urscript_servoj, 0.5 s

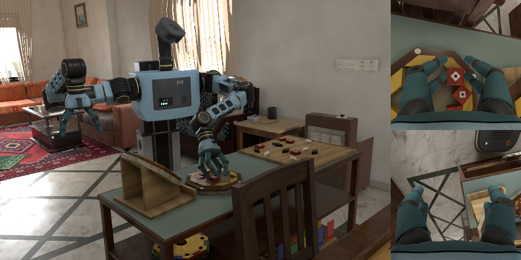R joints 130 98 -104 112 -85 116 106, 337 -465 1061, 0 0 -100, 0 100 0, 112, tips 19 -66 131, 19 66 131, -19 66 131, -19 -66 131. L joints 85 7 -102 81 -134 66 15, 593 -52 886, 64 -8 -77, 20 -94 26, 29, tips 19 23 131, 19 -23 131, -19 -24 131, -19 23 131. Torso joints 670. Base. Camera 1610 -652 1342, -87 44 -24, 46 89 -4
servoj([2.2743, 1.7109, -1.8121, 1.9600, -1.4788, 2.0275, 1.8532]) # right
rq_move(0) # right
set_thumb([0.019, -0.066, 0.131]) # right
set_index([0.019, 0.066, 0.131]) # right
set_middle([-0.019, 0.066, 0.131]) # right
set_ring([-0.019, -0.066, 0.131]) # right
servoj([1.4784, 0.1278, -1.7777, 1.4119, -2.3415, 1.1450, 0.2679]) # left
rq_move(188) # left
set_thumb([0.019, 0.023, 0.131]) # left
set_index([0.019, -0.023, 0.131]) # left
set_middle([-0.019, -0.024, 0.131]) # left
set_ring([-0.019, 0.023, 0.131]) # left
set_torso([0.670])
set_base([0.000, 0.000, 0.0000])

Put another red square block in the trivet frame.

servoj([1.4758, 0.1329, -1.7776, 1.4131, -2.3404, 1.1432, 0.2692]) # left
rq_move(187) # left
set_middle([-0.019, -0.015, 0.129]) # left
set_ring([-0.019, 0.017, 0.129]) # left
